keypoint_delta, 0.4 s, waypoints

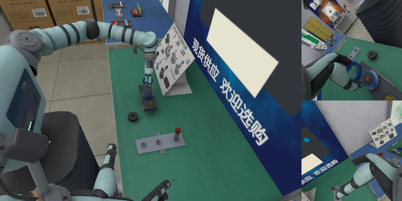R -12 272 108, 27 48 83, 82 33 -46, 81, tips 13 -10 103, 18 89 104, 3 90 105. L 3 631 709, 0 100 -1, -5 1 100, 48, tips 11 -10 104, 20 -70 105, 5 -70 105. Base. Camera 801, 2 74 67, 100 -3 0

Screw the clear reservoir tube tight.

R499500500 L500499500490500506507500496t500504500i500497500m500497500
